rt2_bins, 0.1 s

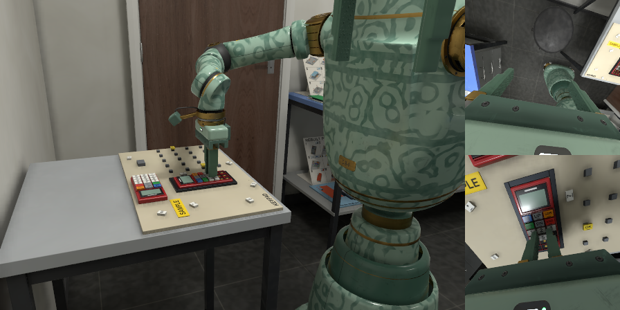R 444 -151 38, 0 0 -100, -1 -100 0, 16. L 431 345 350, 0 0 -100, 0 -100 0, 110. Base. Camera 720 652 372, -36 -87 -33, -93 38 2

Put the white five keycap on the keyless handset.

0 128 128 128 128 128 128 182 128 128 128 128 128 128 0 128 128 128
